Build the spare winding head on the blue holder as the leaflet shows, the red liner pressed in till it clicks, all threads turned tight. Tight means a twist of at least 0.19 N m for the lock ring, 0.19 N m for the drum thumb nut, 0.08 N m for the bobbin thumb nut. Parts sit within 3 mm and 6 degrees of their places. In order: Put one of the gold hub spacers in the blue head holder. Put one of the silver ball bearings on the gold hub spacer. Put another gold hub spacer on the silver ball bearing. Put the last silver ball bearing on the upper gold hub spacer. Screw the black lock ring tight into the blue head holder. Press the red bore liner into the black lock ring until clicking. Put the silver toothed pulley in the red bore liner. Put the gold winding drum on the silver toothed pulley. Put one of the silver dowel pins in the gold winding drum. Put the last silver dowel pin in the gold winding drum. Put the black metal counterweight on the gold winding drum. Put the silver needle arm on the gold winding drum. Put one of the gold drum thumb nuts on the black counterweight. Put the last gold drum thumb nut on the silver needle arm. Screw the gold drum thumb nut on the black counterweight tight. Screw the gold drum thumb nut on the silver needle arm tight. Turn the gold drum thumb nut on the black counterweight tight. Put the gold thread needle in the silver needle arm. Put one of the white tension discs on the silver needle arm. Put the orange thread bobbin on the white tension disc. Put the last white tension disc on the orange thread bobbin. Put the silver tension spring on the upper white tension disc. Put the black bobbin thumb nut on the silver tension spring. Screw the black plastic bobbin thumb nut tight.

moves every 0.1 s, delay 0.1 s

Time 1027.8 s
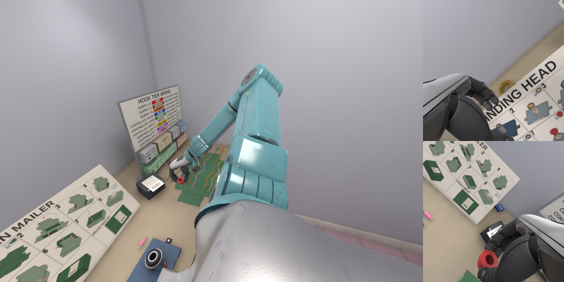C529 R465618366500600500403500524025t515526624i524566625m506567625e534516348 L386583162500600500597500476056t516489625i524418625m506418625e450554097 E423530

B504540486
B503532488
B503524491
B502517494
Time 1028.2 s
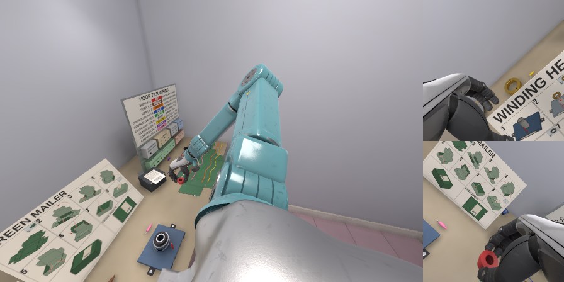C529 R465618366500600500403500524025t515526624i524566625m506567625e534516350 L386583162500600500597500476056t516489625i524418625m506418625e451554099 E423530

B501510496
hold
hold
hold
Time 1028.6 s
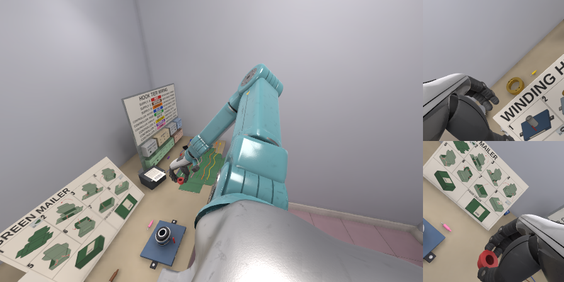C529 R465618366500600500403500524025t515526624i524566625m506567625e534516350 L386583162500600500597500476056t516489625i524418625m506418625e452554099 E423530

hold
hold
R498501495
R496504490500499500500
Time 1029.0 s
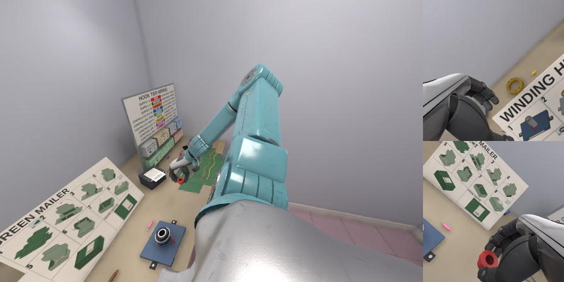C529 R465618366500600500403500524025t515526624i524566625m506567625e534516350 L386583162500600500597500476056t516489625i524418625m506418625e452554099 E423530

R492508481500497500500
R489512473500496500500
R486516466500495500500
R484519462500495500500
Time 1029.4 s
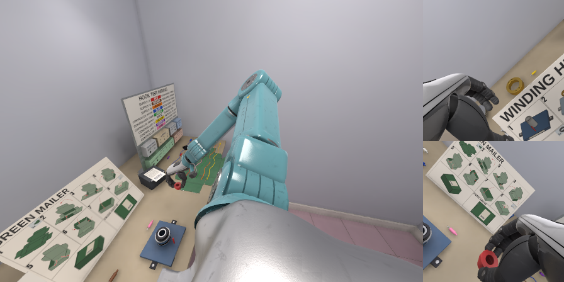C529 R462622357500600500402500520025t515526624i524566625m506567625e535523353 L386583162500600500597500476056t516489625i524418625m506418625e452554099 E423530

R484522462500495500500
R485524462500495500500
R485526463500495501500
R485527465500495501500
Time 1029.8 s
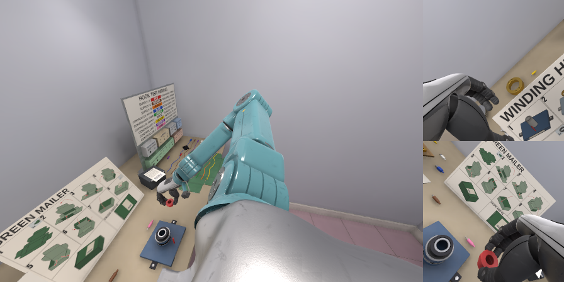C529 R455632341500600500401500513025t515526624i524566625m506567625e531539357 L386583162500600500597500476056t516489625i524418625m506418625e452554099 E423530

R487526469500496500500
R489522474500497500500
R492516481500497500500t502519494i498491497
R496510488
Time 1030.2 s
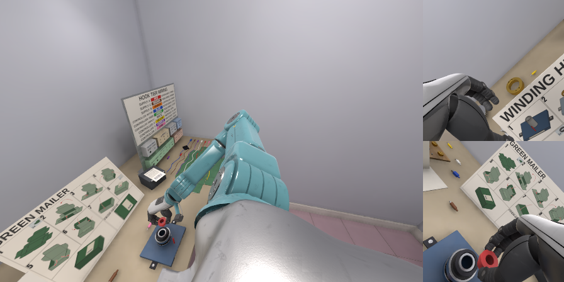C529 R450642329500600500400500507025t515526624i524566625m506567625e525553357 L386583162500600500597500476056t516489625i524418625m506418625e452554099 E423530

R498505494
hold
R500500500
hold
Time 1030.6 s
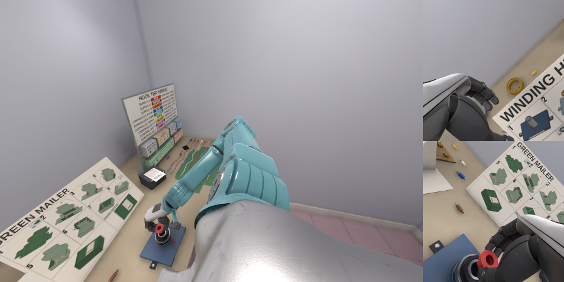C529 R449644326500600500400500506025t515526624i523566625m506567625e524555357 L386583162500600500597500476056t516489625i524418625m506418625e452554099 E423530

hold
hold
hold
R500500501
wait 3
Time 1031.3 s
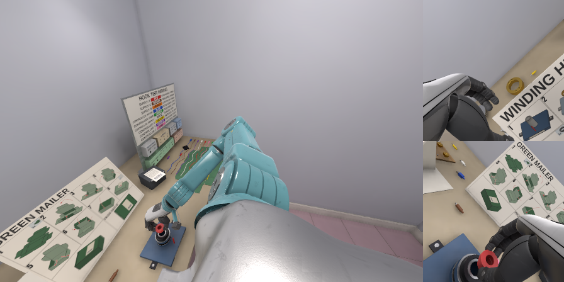C529 R449644327500600500400500506025t515526624i523566625m506567625e524554357 L386583162500600500597500476056t516489625i524418625m506418625e452554099 E423530

R500500500499500501500
R501502500498500502500
R502504501498500503500
R502506502497500503500
R502507501497500502500
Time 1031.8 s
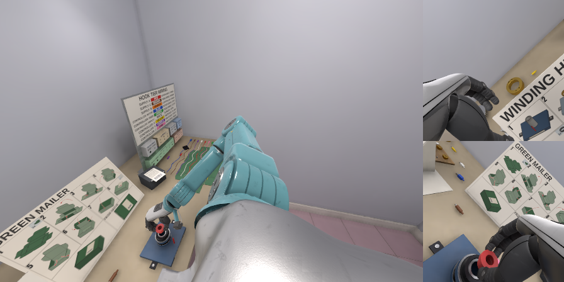C529 R449645327497600498400497506025t515526624i523566625m506567625e525554357 L386583162500600500597500476056t516489625i524418625m506418625e452554099 E423530

R501508500498500501500
R500508500499500501500
R500509501
R500508500
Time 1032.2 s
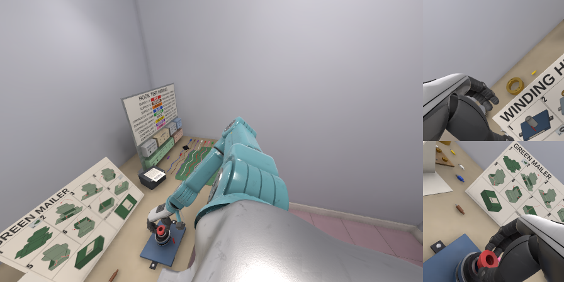C529 R449648327495600495400495506025t515526624i523566625m506567625e525556357 L386583162500600500597500476056t516489625i524418625m506418625e452554099 E423530

R500508500
R500506500
R500504500
hold
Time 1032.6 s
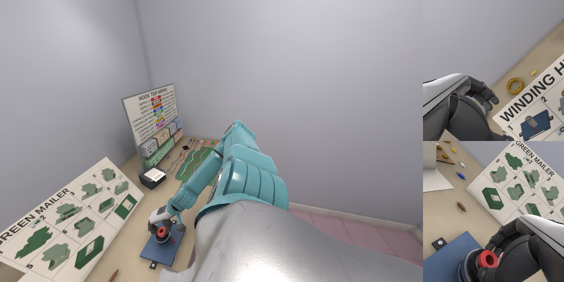C529 R449651327495600495400495506025t515526624i523566625m506566625e524558357 L386583162500600500597500476056t516489625i524418625m506418625e452554099 E423530

hold
Rt500510498i499496499m500495498
Rt500499500i500499500m500499500
Ri500501500m500501500
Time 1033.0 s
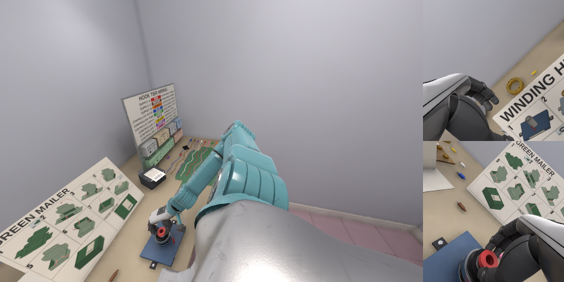C529 R449651327495600495400495506026t515526624i523567625m506567625e524558357 L386583162500600500597500476056t516489625i524418625m506418625e452554099 E423530

Rt500498500i500501500m500501500
Rt500499500i500502500m500502500
Rt500498500i500503500m500503500
Rt500495500i500506500m500507500
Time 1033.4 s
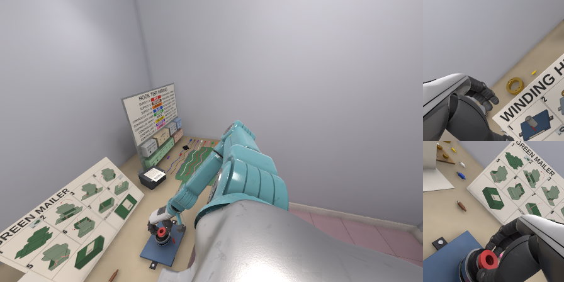C529 R449651327495600495400495506030t515524624i523569625m506569625e524558357 L386583162500600500597500476056t516489625i524418625m506418625e452554099 E423530

Rt500495500m500507500
Rt500495500i500503500
Rt500498500m500501500
Rt500500501m500499500
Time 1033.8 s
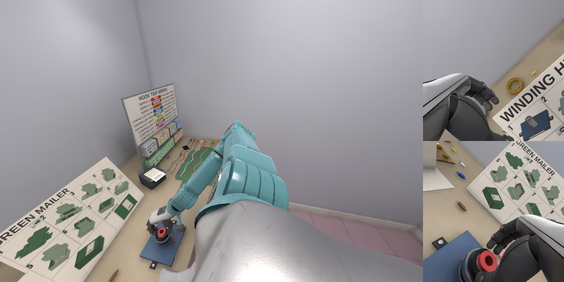C529 R449651327495600495400495506041t515519624i523574625m506575625e524558357 L386583162500600500597500476056t516489625i524418625m506418625e452554099 E423530

Rt500501500
R500498500
R500495500
R500492500t500505500i500496500m500495500
R500491500
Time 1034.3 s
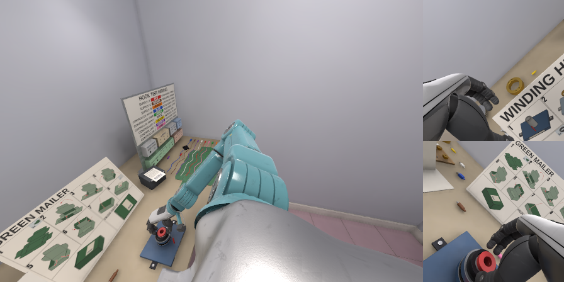C529 R449649327495600495400495507038t515520624i523573625m506574625e525557357 L386583162500600500597500476056t516489625i524418625m506418625e452554099 E423530

R500493500i500496500m500495500
R500496500t500504500i500496500m500495500
R500498500t500504500i500496500m500495500
Rt500504500i500496500m500495500
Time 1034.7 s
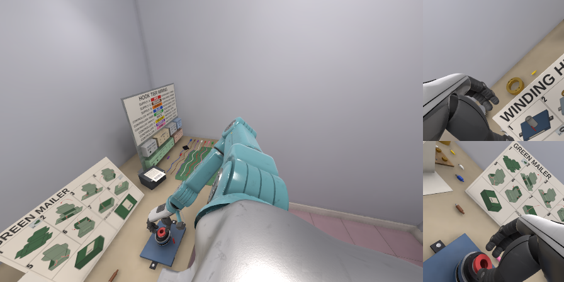C529 R449647327495600495400495506027t515526624i523568625m506567625e525555357 L386583162500600500597500476056t516489625i524418625m506418625e452554099 E423530

Rt500504500i500496500m500495500
Rt500504500i500496500m500495500
R500499500t500504500i500496500m501495500
Rt500504500i500496500m501495500
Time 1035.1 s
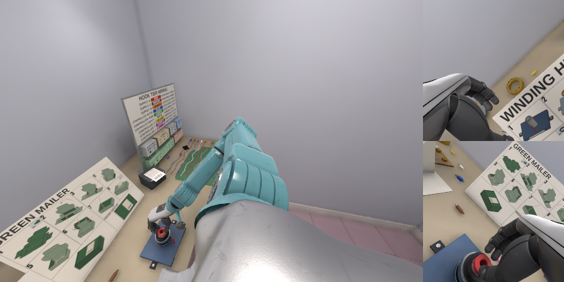C529 R449647327495600495400495506017t515530624i523563625m506561625e525555357 L386583162500600500597500476056t516489625i524418625m506418625e452554099 E423530

Rt500504500i500496500m500495500
Rt500504500i500496500m500495500
Rt500505500i500496500m500495500
R500501500t500505500i500496500m500495500
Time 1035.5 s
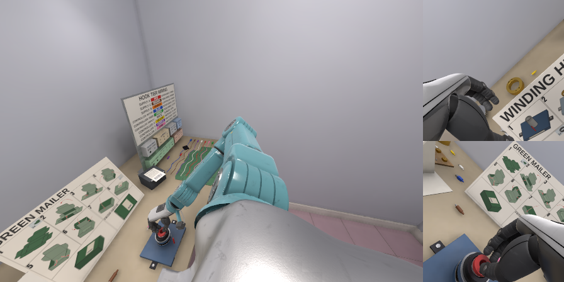C529 R449647327495600495400495506007t515535624i523559625m507555626e525555357 L386583162500600500597500476056t516489625i524418625m506418625e452554099 E423530

R500502500t500505500i500496500m500495500
R500505500t500505500i500496500
R500507500t500505500i500495500
R500508500i500495500
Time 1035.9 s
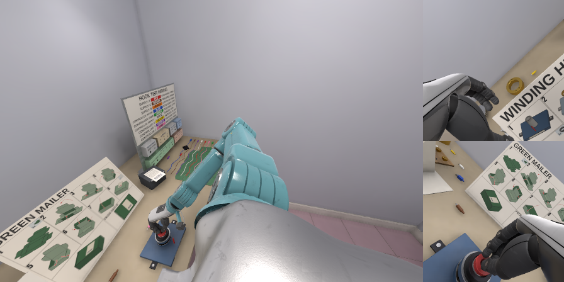C529 R449649327495600495400495506000t516540625i524554625m507550625e525556357 L386583162500600500597500476056t516489625i524418625m506418625e452554099 E423530

R500509500t500504499i500499500m500498499
R500512500t501512496i499496498m499495498
R500513501t501518493i498494497m499493496
R500514501t502521491i498492496m499491495
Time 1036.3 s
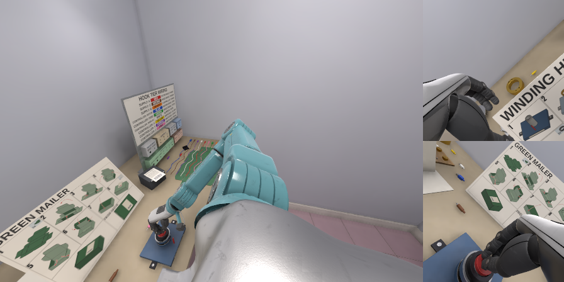C529 R449649327494600495400495506000t515542624i523551625m506549625e524557357 L386583162500600500597500476056t516489625i524418625m506418625e451554099 E423530

hold
Rm499493496
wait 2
R498510501
R498506501
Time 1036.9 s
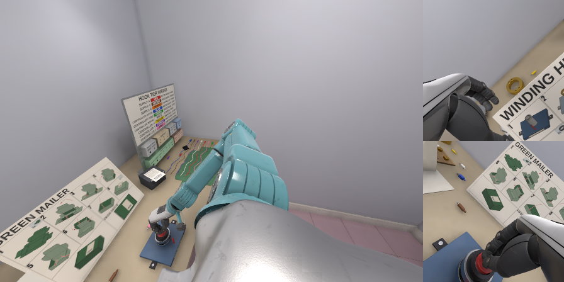C529 R449649328495600495400495506000t516544624i523551624m506548624e524557358 L386583162500600500597500476056t516489625i524418625m506418625e451554099 E423530

R497498501
R497489501
R498481500i498493497
R500478500
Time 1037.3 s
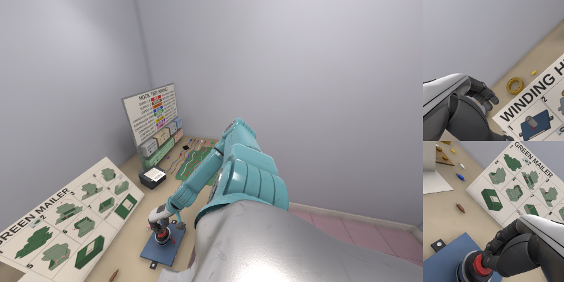C529 R449646327495600495400495506000t516544623i524551624m506548624e526553357 L386583162500600500597500476056t516489625i524418625m506418625e452554099 E423530

R500483500
R500489500
R500495500
hold
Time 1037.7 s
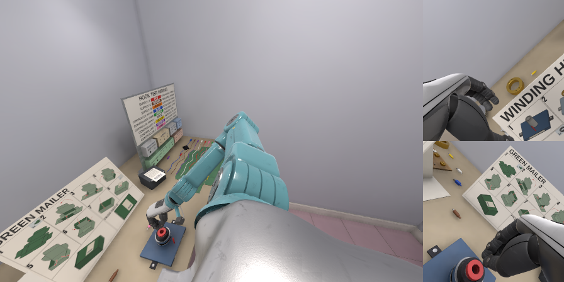C529 R449640327495600495400495506000t516544623i523551625m506548624e527550357 L386583162500600500597500476056t516489625i524418625m506418625e452554099 E423530

Rt500510496i499496498m500496498
Rt499502499i500500501m500501500
Rt499501499i500501500
R500498500m499500500 L500498500
R500491500t500502499e501492500 L500491500e500495501
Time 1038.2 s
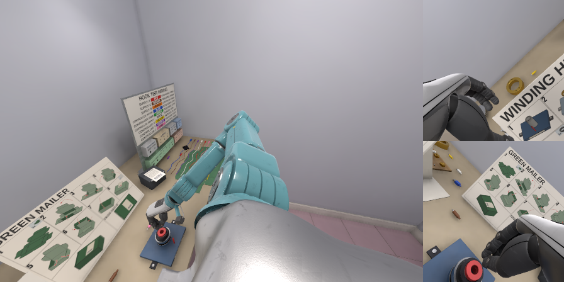C529 R449640327495600495400495506000t516543624i524553625m506550624e527549357 L386583162500600500597500476056t516489625i524418625m506418625e452554099 E423530

R500483500i500499500e502485499 L500483500e500490502
R500481500e502483499 L501481500e500487502
R500486500e502488499 L501486500e500491502
R500493500 L499493500e499498502
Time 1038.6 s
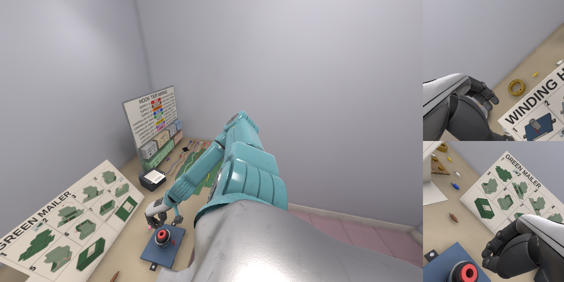C529 R448640328495600495400495506000t516543623i524553625m506550625e526550358 L385582162500600500597500476056t516489625i524418625m506418625e450556100 E423530

hold
Ri500498499
hold
hold
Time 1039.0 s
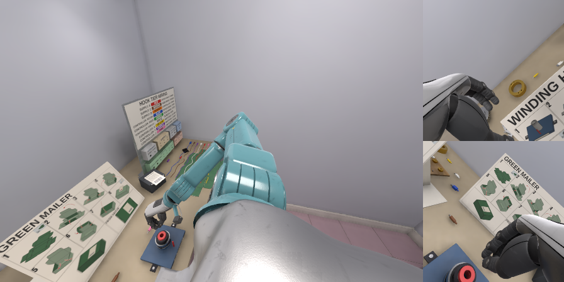C529 R448640328495600495400495506000t516543623i524552625m506550625e526551358 L384583162500600500597500476056t516489625i524418625m506418625e450558100 E423530

Ri499499500
B499501498
Rt499503500 B497505493
B494512484
B491520475
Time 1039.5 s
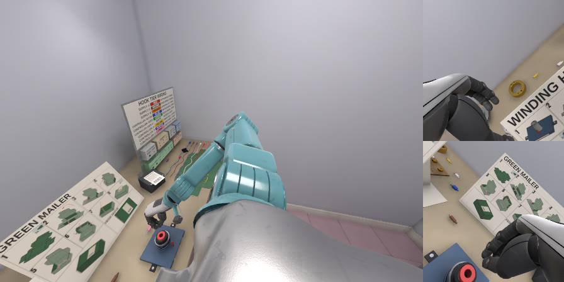C529 R448640327495600495400495506000t516543624i523553625m506550625e527551356 L384583162500600500597500476056t516489625i524418625m506418625e449557099 E423530

Rt500503499 B488527466
Rt500503499 B485534458
B482539450
B480545443
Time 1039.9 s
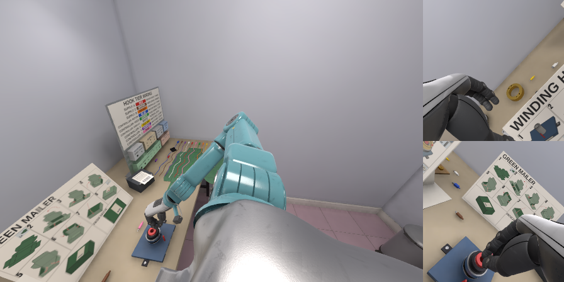C529 R448640327495600495400495506000t516543624i523553625m506550625e530551354 L384583162500600500597500476056t516489625i524418625m506418625e448558099 E423530

B478550437
B477554432
B476558428
B475561424
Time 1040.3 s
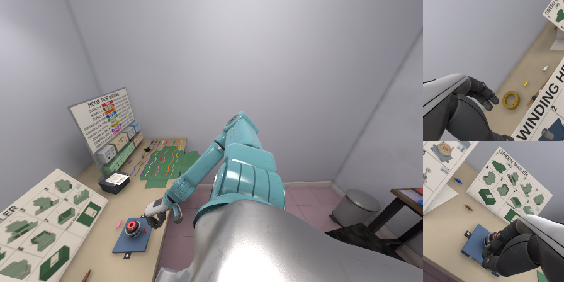C529 R448640328495600495400495506000t516543624i523553625m506550625e530551353 L384583162500600500597500476056t516489625i524418625m506418625e447558098 E423530

B474563421
B473565419
B473565419
B473565419
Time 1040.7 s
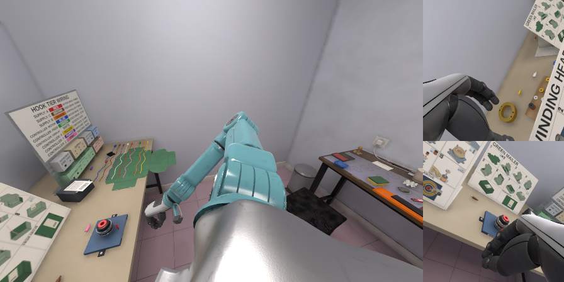C529 R448640327495600495400495506000t516543624i523553625m506550625e531551353 L384583162500600500597500476056t516489625i524418625m506418625e446558098 E423530

B474564420
B475562423
B476558426
B476555431
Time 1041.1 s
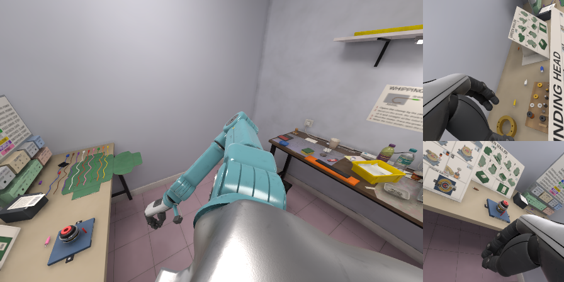C529 R448640328495600495400495506000t516543624i523553625m506550625e530551354 L384583162500600500597500476056t516489625i524418625m506418625e447558099 E423530

B478551436
B480546442
B482541448
R499501501 B484535456
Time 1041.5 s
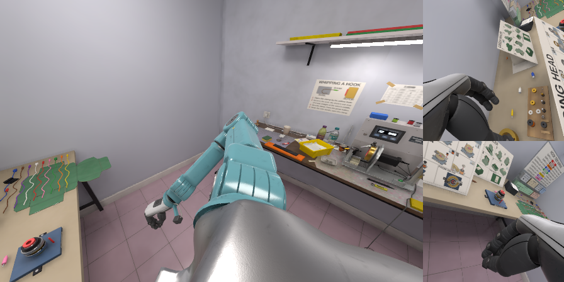C529 R448640328495600495400495506000t516543624i523553625m506550625e529551355 L384583162500600500597500476056t516489625i524418625m506418625e448558100 E423530

B487528464
B490521472
B493515481
B496508490
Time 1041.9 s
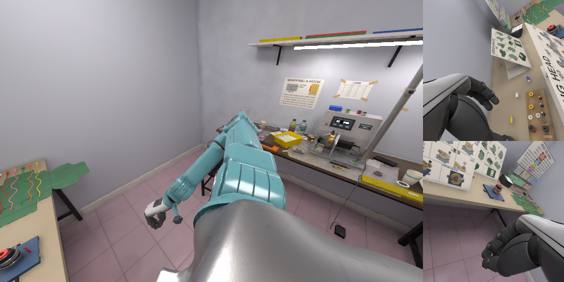C529 R448640328495600495400495506000t516543624i523553625m506550625e527551357 L384583162500600500597500476056t516489625i524418625m506418625e449558100 E423530

hold
hold
hold
hold
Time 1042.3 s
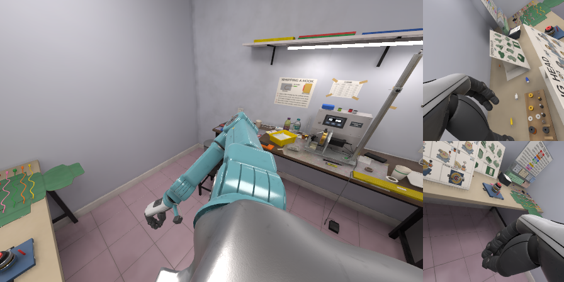C529 R448640327495600495400495506000t516543624i523553625m506550625e526551357 L384583162500600500597500476056t516489625i524418625m506418625e450557100 E423530

hold
hold
hold
E501500
E510501
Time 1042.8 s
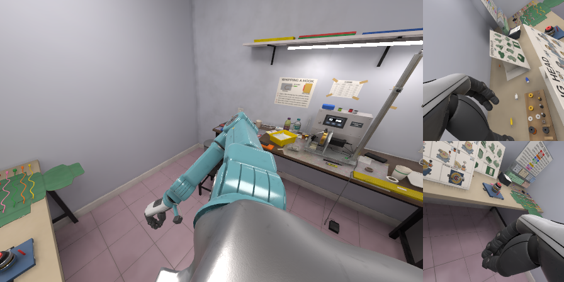C529 R448640328495600495400495506000t516543624i523553625m506550625e526551357 L384583162500600500597500476056t516489625i524418625m506418625e450557100 E423530

E527502
E550503
E574505
E597507
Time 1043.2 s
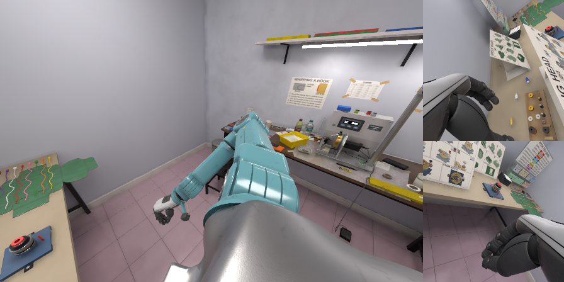C530 R462640334494600496402495520000t516543624i523553625m506550625e543550353 L377583178500600500593500463056t516489625i524418625m506418625e434557108 E431530

E619509
E638511
E655512
E667512
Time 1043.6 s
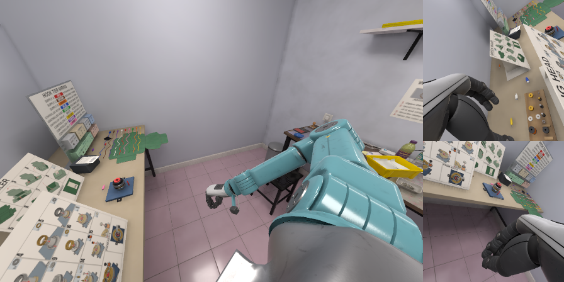C532 R522639338493600499425495566000t516543624i523553625m506550625e602549314 L370582246500600500562500422056t516489625i524418625m506418625e384556157 E461533

E675513
E680513
E680513
E676513
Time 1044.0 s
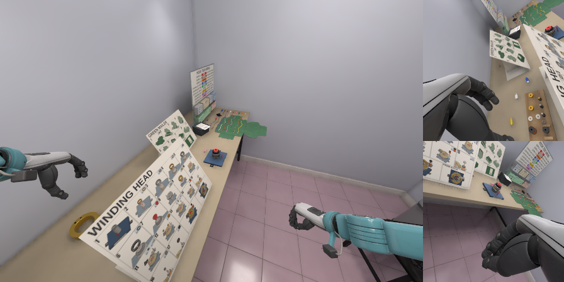C535 R594638292494600504492495600000t516543624i523553625m506550625e635548219 L421580330500600500490500400056t516489625i524418625m506418625e370555257 E505536

E668513
E657512
E642511
E623509
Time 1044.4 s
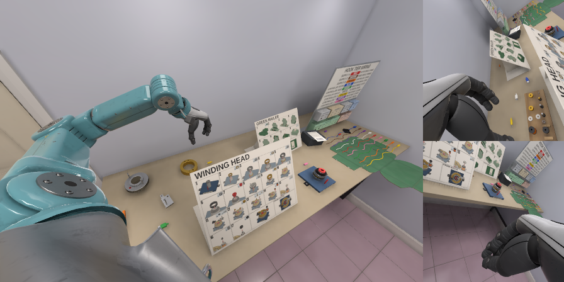C539 R615636213499600507560495580000t516543624i523553625m506550625e597547131 L511579357500600500426500432056t516489625i524418625m506418625e424554336 E547539

E601507
E577505
E552504
hold
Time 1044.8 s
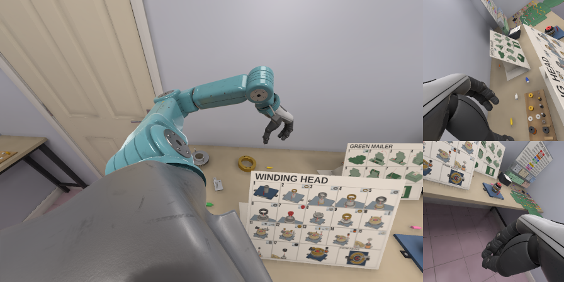C540 R599635166502600507588495547000t516543624i523553625m506550625e548546099 L565578340500600500405500469056t516489625i524418625m506418625e477553358 E572541

hold
hold
hold
hold
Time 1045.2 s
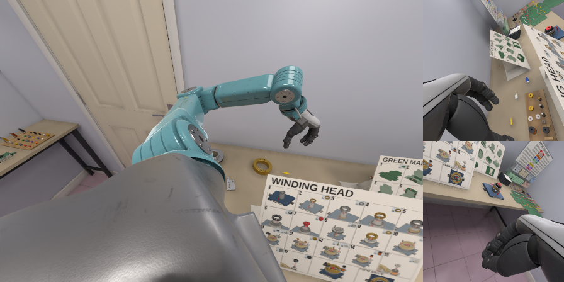C541 R594635160502600507591495541000t516543624i523553625m506550625e539546097 L573578336500600500403500476056t516489625i524418625m506418625e486553360 E575541

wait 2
L496503504t499504500i500495500m500495500
L491507509500499500500t499510500i500490500m500490500
L484514517500498500500t500515500i500485500m500485500
L478520524500497500500t500514500m500487500
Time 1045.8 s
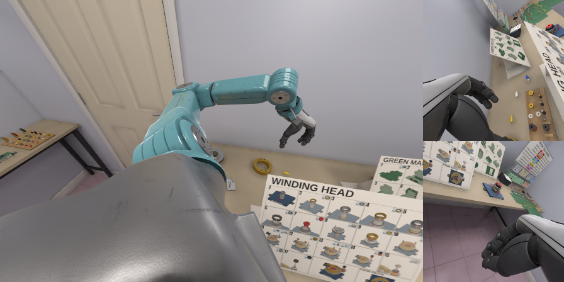C541 R594635160502600507591495541000t516543624i523553625m506550625e539546097 L569581339500600500403500474073t515497625i524409626m507409626e478544360 E575541

L472525529500497500500i500492500e465415487
L468527533500497500500e473435483
L465529536499496499500
L465531537499496499500
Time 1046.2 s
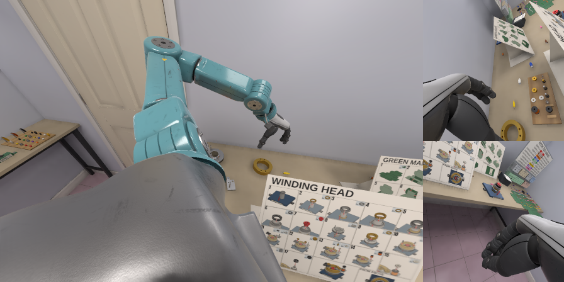C541 R594636160502600507591495541000t516543624i523553625m506550625e539546097 L556593353500600500405500470090t515506625i524400625m507401625e466517355 E575541

L466532536500496500500
L467533534500496500500
L468535533500496500500
L468535534500496501500
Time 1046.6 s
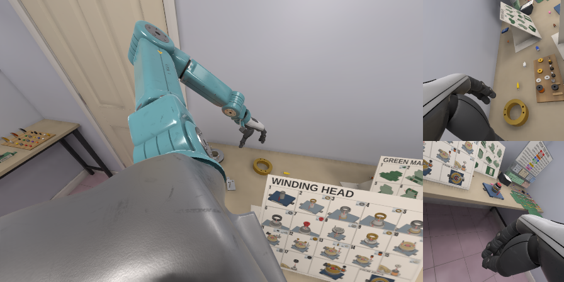C541 R594636160502600507591495541000t516543624i523553625m506550625e539546097 L542607368501600500407501464090t515506625i524400626m507401625e463515353 E575541

L469536533500497501500
L469537533501497500500
L470538532501497500500
L470538531500496500500
